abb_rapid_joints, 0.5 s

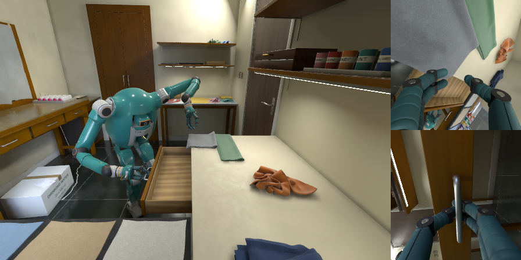R joints 16 35 -2 105 -64 32 -86, 505 -190 725, 68 73 -8, -5 -6 -100, 0, tips 0 0 143, 12 1 145, -12 3 144. L joints 166 100 -141 144 57 -46 -97, 475 223 916, 62 -22 -75, 77 0 64, 30, tips 0 24 146, 12 -23 147, -12 -23 146. Torso joints 363. Base. Camera 1329 -631 1347, -66 67 -36, 71 71 1
T_ROB_R: MoveAbsJ [16.5,35.3,-2.5,104.6,-64.1,31.8,-85.8], vmax, fine, tool0;
T_ROB_R: g_MoveTo 0.0;
T_ROB_R: Set_thumb [0.0,-0.2,142.9];
T_ROB_R: Set_index [11.5,1.3,145.2];
T_ROB_R: Set_middle [-11.5,2.5,144.1];
T_ROB_L: MoveAbsJ [166.4,99.9,-141.3,144.1,56.8,-46.4,-96.6], vmax, fine, tool0;
T_ROB_L: g_MoveTo 30.5;
T_ROB_L: Set_thumb [0.0,24.5,145.6];
T_ROB_L: Set_index [11.5,-23.1,146.6];
T_ROB_L: Set_middle [-11.5,-23.1,146.5];
Set_torso [363.2];
Set_base [0.0,0.0,0.0];

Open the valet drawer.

T_ROB_R: MoveAbsJ [12.5,35.3,0.9,105.9,-61.6,34.8,-88.1], vmax, fine, tool0;
T_ROB_R: Set_thumb [0.0,22.4,126.8];
T_ROB_R: Set_index [11.5,-18.3,133.3];
T_ROB_R: Set_middle [-11.5,-14.3,134.4];
T_ROB_L: MoveAbsJ [166.5,99.9,-141.3,144.2,56.8,-46.5,-96.6], vmax, fine, tool0;
T_ROB_L: g_MoveTo 30.6;
T_ROB_L: Set_thumb [0.0,24.6,145.7];
T_ROB_L: Set_index [11.5,-23.0,146.8];
T_ROB_L: Set_middle [-11.5,-23.2,146.8];
